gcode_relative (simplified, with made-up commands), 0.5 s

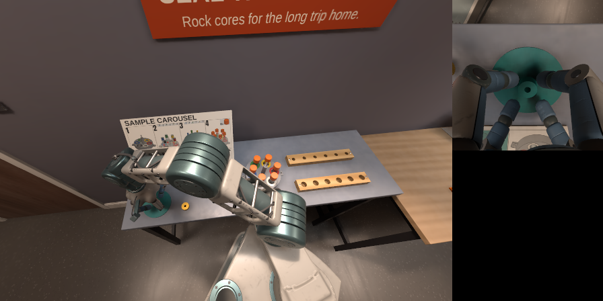R 44 563 38, 0 0 -100, 13 99 0, 40, tips 0 -29 158, 29 0 157, 0 30 157, -29 0 158. Base. Head 31 55. Camera 2 200 714, 49 29 -82, 51 -86 0

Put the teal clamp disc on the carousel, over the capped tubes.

G91 G1 X-0.1 Y-0.2 Z-11.1 A0.0 B0.0 C0.0 S38.6
M100 (thumb) 0.0 2.7 0.0
M100 (index) -2.6 0.0 0.0
M100 (middle) 0.0 -2.1 0.0
M100 (ring) 3.1 0.0 0.0
